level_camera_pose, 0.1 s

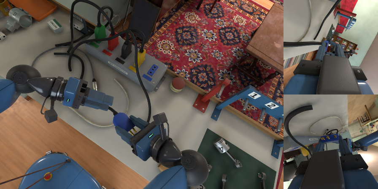R 19 498 118, -64 55 54, -73 -21 -65, 49. L -46 473 180, 94 33 -13, 34 -94 8, 34. Camera 1485, 12 90 41, 99 -13 0
R505624279436555554427479435049 L488618295594533487534406508034

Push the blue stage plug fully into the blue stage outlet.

R507623285439552560421471445036 L488619294593533487535406508034
